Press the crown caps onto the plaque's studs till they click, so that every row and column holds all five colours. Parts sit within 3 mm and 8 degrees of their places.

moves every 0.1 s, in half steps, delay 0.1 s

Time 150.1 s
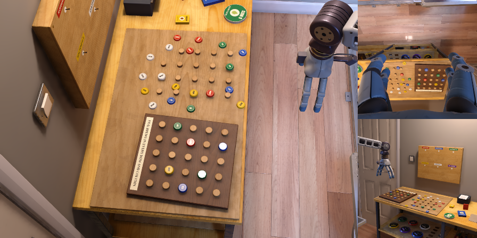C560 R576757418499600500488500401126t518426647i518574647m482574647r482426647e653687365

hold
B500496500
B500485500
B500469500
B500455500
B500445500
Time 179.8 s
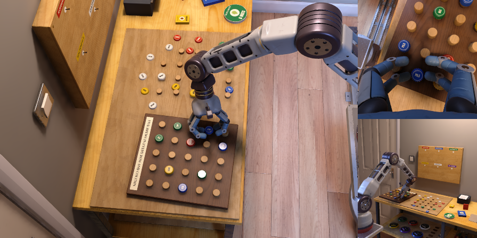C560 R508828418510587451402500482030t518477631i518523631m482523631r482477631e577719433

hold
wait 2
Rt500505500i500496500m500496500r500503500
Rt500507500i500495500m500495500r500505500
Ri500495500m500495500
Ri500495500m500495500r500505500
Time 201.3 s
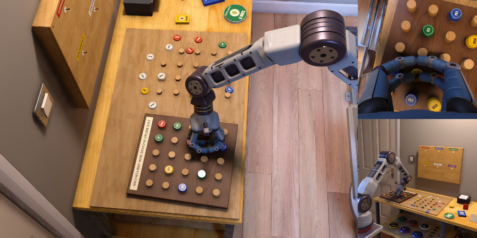C560 R505829405504588453400499491000t518492631i518505631m482511627r482487627e577718426

R503488503t500489501i500513500m500512505r500493505
R509476519t500488501i500513500m500517504r500487504
R517472539t500489501i500513501m500517502r500485502
R526480564t500489500i500512500m500511499r500488499
R534484581t500492499i500510500m500506499
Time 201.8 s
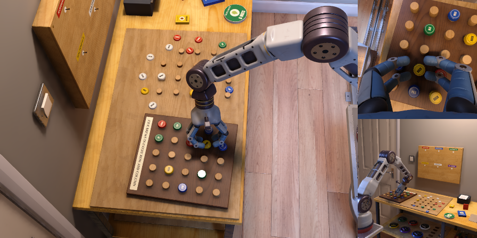C560 R506825409505587451400500491028t518477632i518521631m482525632r482476632e579716428

R537488597
R541492605
R545498608i500501500
R545500608
R543506607
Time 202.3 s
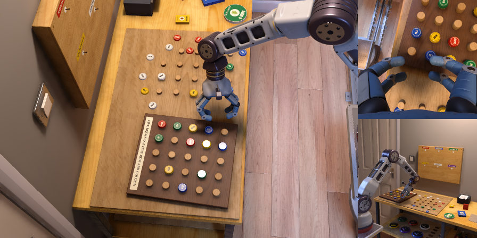C560 R516822434504587450400500491046t518469631i518531631m482531631r482469631e586713440

R541512606
R535518590
R529522569
R518526543
R509526524
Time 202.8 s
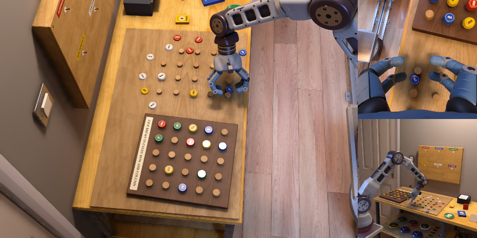C560 R526826459505587450400500491046t518469631i518531631m482531631r482469631e589715453

R503522509
R501516502
R500508500
hold
hold
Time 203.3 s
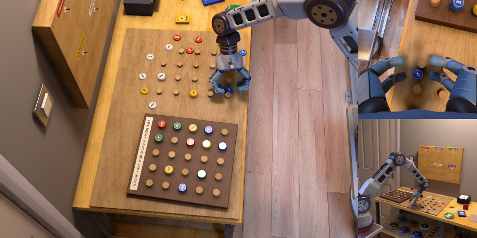C560 R528830462505587450400500490046t518469631i518531631m482531631r482469631e588717455

R498516501t500503500i500498500m500498500r500502500
R498528501498500499500t500507500i500495500m500494500r500505500
R498530501t500510500i500491500m500491500r500509500
R500518500t500511500i500489500m500489500r500511500
R500510500t500509500i500488500m500489500r500512500
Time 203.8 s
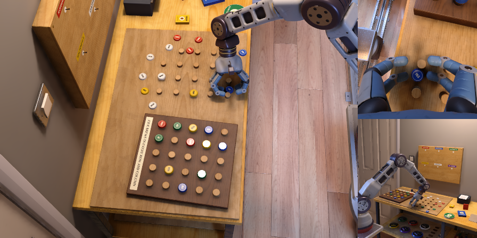C560 R527835462505586450400500490032t518477631i518525631m482525631r482475631e586720457

Ri500495500m500495500r500505500
Ri500495500m500498500
R500502500t500494498i500498498m500495497r500505497
R500498500t500497497i500493495m500490495r500510495
R500492500t500502496i500488493m500485492r500516492
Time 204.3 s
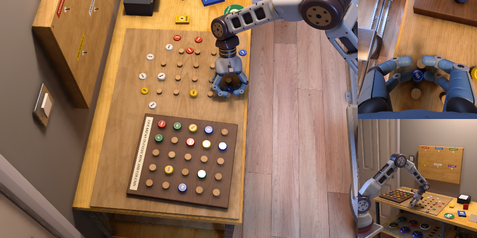C560 R527836462505586450400500490018t518481630i518516630m482520631r482480631e585720457

R500480500t500505497i500489494m500483491r500517491
R498470499i500493497
R492462491i500498499
R487462481i500500501
R488474484
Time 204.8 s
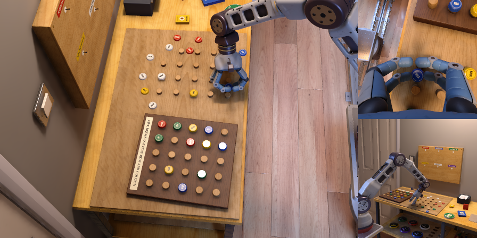C560 R526829461505586450400500490003t518485626i518505624m482520631r482480631e587718455

hold
R500500500
hold
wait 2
R488492486
R474482469
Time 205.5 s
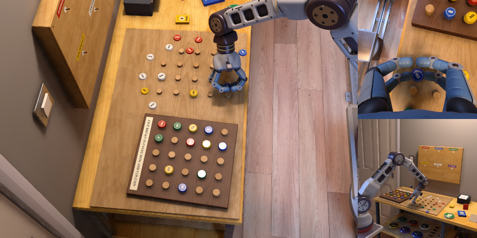C560 R525827460505586450400500490004t518486626i518505625m482520631r482480631e588716454

R459480448
R449486434
R440490423
R435494418
R432496414
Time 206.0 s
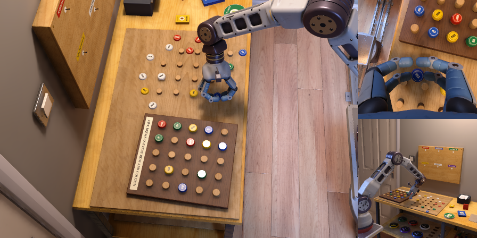C560 R514823446505586450400500490004t518486626i518505625m482520631r482480631e583717446

R432498414
R432500414
R432500414
R434502413
R434500413
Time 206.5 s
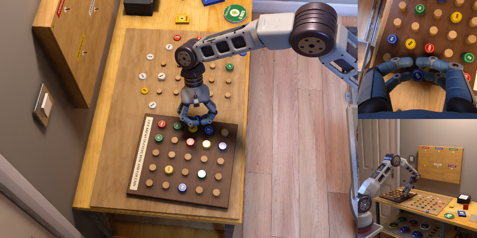C560 R497822423506586450400501490004t518486626i518505625m482520631r482480631e574723435

R432500414
R433500417
R444502429
R458502445
R473504467
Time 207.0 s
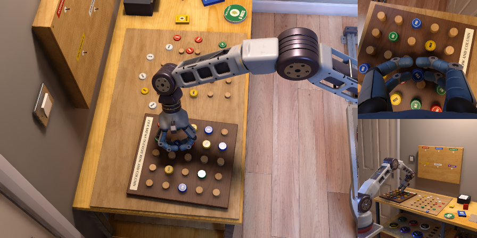C560 R480822401506586450401501490004t518486626i518505625m482520631r482480631e564733425

R485510481
R494512492
R499514498502500501500
R500510500
hold
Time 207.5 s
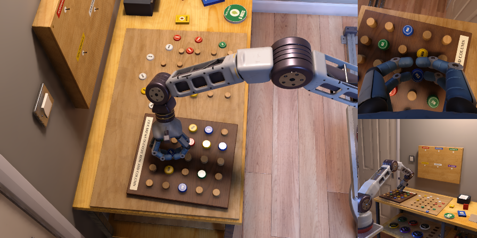C560 R476825396505586450400500490004t518486626i518505625m482520631r482480631e561737422

hold
hold
R502510501t500500501i500501500m500484492r500516492
R502518501t500499502i500505502m500489495r500511495
R502522501t500497504i500510505m500495499r500505499
R500516500i500511506m500498500r500502500
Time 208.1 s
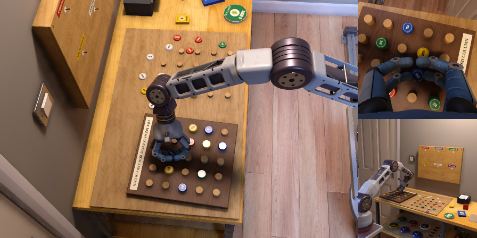C560 R476827396505587450400500490005t518485627i518506625m482520631r482480631e560738422

R500510500m500497499r500503499
hold
Rm500496499r500504499
Ri500501500r500504499
Rt500498500i500502500m500497499r500503499
Rt500495500i500506500m500501499r500499498
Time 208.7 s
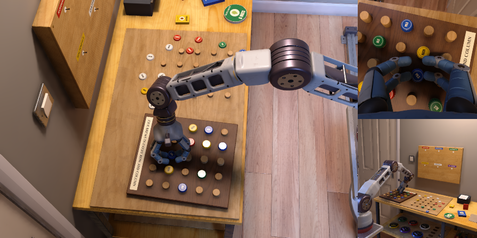C560 R476829396505587451400500490019t518482630i518517631m482520631r482480631e560739422

R500500500t500495500m500502499r500498498
R499492502m500503499
R499482502r500498500
Rr500498501
R500494500
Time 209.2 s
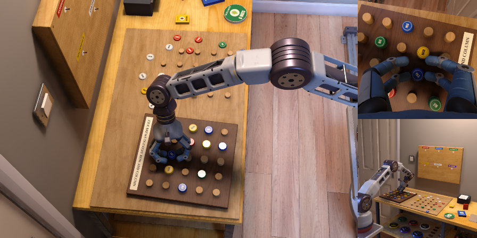C560 R476827397505587450400500490029t518477630i518523631m482523630r482478630e560738422

Rm500500501
hold
Rt500502500i500498499m500499500r500501500
R500498500t500505500i500495500m500495500r500505500
R498498499i500495500m500495500
R498496499t500504500i500495500m500495500r500505500
Ri500495500m500495500r500505500
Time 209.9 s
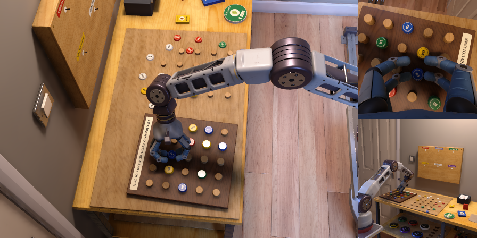C560 R476826397505587450400500490022t518481630i518519631m482520631r482480630e561738422

R500500500t500502500i500495500m500495500r500505500
R500504500t500503500i500495500m500495500r500505500
R500510500t500503500i500495500m500495500r500505500
R500518500t500504500i500495500m500495500r500505500
R500534500t500504500i500495500m500495500r500505500
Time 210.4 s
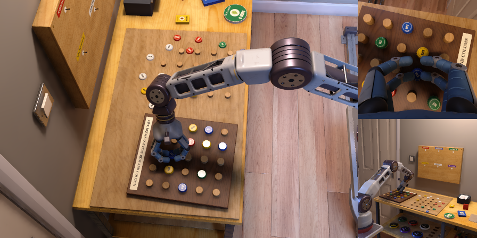C560 R476827397505587450400500490012t518485631i518513631m482513631r482487630e560738422

R502550501t500504500i500495500m500496501r500504501
R502550499t500504500i500495500m500497502r500503502
R504550499t500504500i500496500r500502503
R504548499t500504500m500498503r500502503
Rt500505500
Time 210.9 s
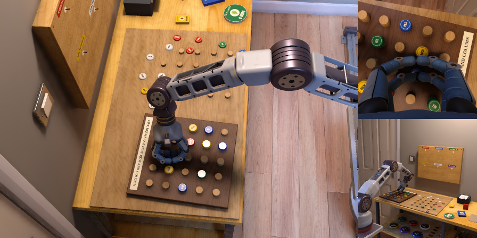C560 R476829396504588452400499490000t518491631i518506631m482509628r482489627e560739422

R504542501t500497500i500506500m500503504r500499504
R504516501t500492500i500509499m500507504r500495505
R503490503492500498500t500489499i500512499m500512505r500490505
R497476518492504498500t500489500i500512500m500518505r500484506
R487472536492510500500t500489500i500512500m500520502r500481503
